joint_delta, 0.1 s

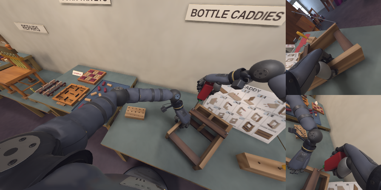R joints 83 51 -74 99 91 -60 -6, 575 -158 309, 4 5 -100, 61 79 6, 32, tips -6 22 121, 22 65 124, 6 73 125, -12 71 122, -27 68 109. L joints 67 6 -88 66 104 -63 -74, 478 -101 74, 4 -3 -100, 53 85 0, 13, tips 15 -32 124, 21 -59 126, 4 -60 126, -13 -60 122, -28 -60 109. Torso joints 761. Base. Head 20 47. Camera 125 26 672, 64 23 -73, 34 -94 0

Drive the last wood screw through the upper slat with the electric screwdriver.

R501497500495500499497485t513533491i499484494m498486495r501498500l500500500 L500502500502499502502487t502483494i499510497m501505498r500502499l500501500 B500500500
